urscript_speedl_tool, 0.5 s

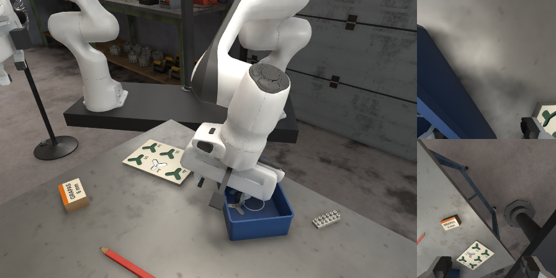R -422 215 570, 5 100 -3, -23 4 97, 80. L 27 434 433, -25 96 7, -93 -26 27, 80. Camera 1316, 0 57 82, 100 0 0

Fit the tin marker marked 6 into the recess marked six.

speedl(in_tool([0.000, 0.000, 0.000, 0.00, 0.00, 0.00]), a=5) # right
rq_move(0) # right
speedl(in_tool([-0.057, 0.005, 0.003, 0.01, -0.18, 0.66]), a=5) # left
rq_move(0) # left
